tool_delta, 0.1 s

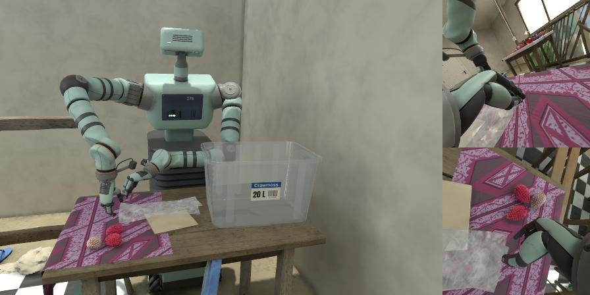R -341 444 921, 14 79 60, -23 62 -75, 25, tips 13 13 104, 13 65 105, 5 37 62. L -359 462 1072, -47 85 -23, 32 41 85, 0, tips 10 -40 102, 19 -40 104, 2 -43 106. Camera 1109, 0 24 97, 100 -2 0

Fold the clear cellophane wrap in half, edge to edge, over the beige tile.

R508498513500500500506t500497500i500504500m500500499 L500501508500500500500t500500499i500499501m500501499
